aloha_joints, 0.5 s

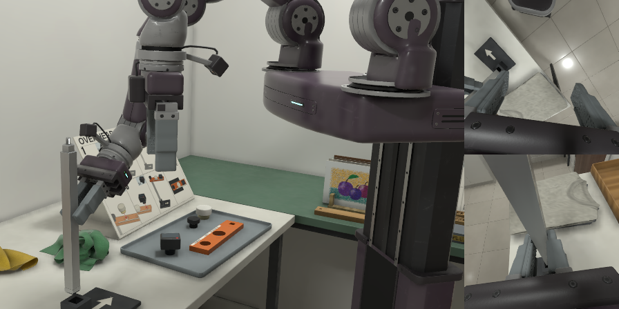R joints -1 46 66 57 125 47 12, 522 -48 1002, 54 61 -58, 75 -67 0, 19. L joints -9 19 25 111 0 26 10, 392 134 1156, 0 0 -100, 0 100 0, 94. Torso joints 945. Base. Camera 492 868 1333, -27 -94 -23, -96 27 4
[-0.164, 0.325, 0.441, 1.929, -0.002, 0.447, 0.166, 1.00, -0.014, 0.796, 1.145, 0.994, 2.185, 0.827, 0.203, 0.21, 0.945, 0.000, 0.000, 0.000]

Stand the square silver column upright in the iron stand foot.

[-0.164, 0.325, 0.441, 1.929, -0.002, 0.447, 0.166, 1.00, -0.024, 0.818, 1.168, 0.974, 2.229, 0.842, 0.164, 0.00, 0.946, 0.000, 0.000, 0.000]
